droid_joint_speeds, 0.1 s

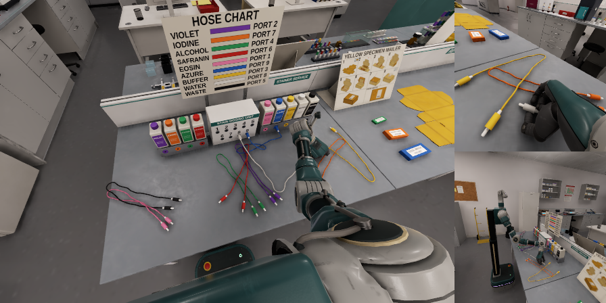R joints 25 24 14 55 -29 -88 136, 460 -587 817, 25 -39 -89, -85 -52 -1, 11, tips 17 28 106, 17 66 108, 6 43 74, -10 40 66, -21 39 60. Torso joints 803. Base. Head -15 56. Camera 121 -22 1512, 54 -14 -83, -26 -97 0

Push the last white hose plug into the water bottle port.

[0.00, 0.00, 0.00, 0.00, 0.00, 0.00, 0.00, 0.89, 0.000, 0.019, -0.001, 0.005, -0.011, 0.000, 0.000, 0.000, 0.000, 0.000, 0.000, 0.000, 0.000, 0.000, 0.000, 0.000, 0.000, 0.000, 0.00, 0.00, 0.00]
